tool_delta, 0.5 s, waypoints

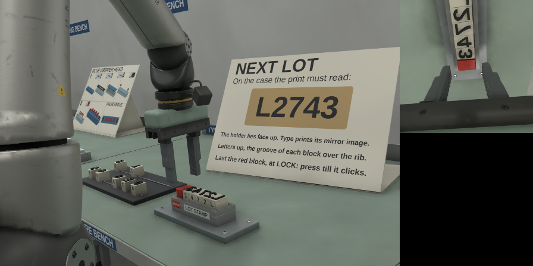R -52 216 759, 0 100 0, -77 0 -64, 44. Camera 1150, -2 19 98, 100 10 0

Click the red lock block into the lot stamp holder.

R523499429500500500542
